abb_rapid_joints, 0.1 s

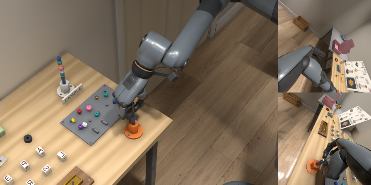R joints 76 54 -75 116 72 -53 31, 532 19 95, -7 -3 -100, 61 79 -7, 0, tips 16 36 108, 25 56 109, 6 45 64, -14 43 57. L joints -34 28 98 137 -97 88 -85, 246 504 343, 95 -18 -27, -7 -92 39, 96, tips 17 13 122, 29 -106 123, 6 -107 125, -18 -107 121. Torso joints 530. Base. Camera 293 724 1099, 19 -60 -77, -96 -30 0
T_ROB_R: MoveAbsJ [75.7,54.3,-75.3,116.1,71.8,-53.2,30.6], vmax, fine, tool0;
T_ROB_R: g_MoveTo 0.0;
T_ROB_R: Set_thumb [16.5,36.0,107.6];
T_ROB_R: Set_index [24.8,56.2,109.5];
T_ROB_R: Set_middle [5.6,44.6,63.6];
T_ROB_R: Set_ring [-13.6,43.1,56.6];
T_ROB_L: MoveAbsJ [-33.6,27.6,98.2,137.1,-97.0,88.2,-84.8], vmax, fine, tool0;
T_ROB_L: g_MoveTo 96.0;
T_ROB_L: Set_thumb [16.8,12.6,122.0];
T_ROB_L: Set_index [29.1,-106.0,123.5];
T_ROB_L: Set_middle [5.6,-106.9,124.6];
T_ROB_L: Set_ring [-18.0,-107.0,121.0];
Set_torso [530.1];
Set_base [0.0,0.0,0.0];

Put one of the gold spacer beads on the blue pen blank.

T_ROB_R: MoveAbsJ [74.3,53.6,-76.2,115.7,69.7,-52.2,31.0], vmax, fine, tool0;
T_ROB_R: g_MoveTo 0.2;
T_ROB_R: Set_thumb [18.3,41.7,104.7];
T_ROB_R: Set_index [24.7,53.5,108.5];
T_ROB_R: Set_middle [5.6,44.8,64.2];
T_ROB_R: Set_ring [-13.5,43.3,56.7];
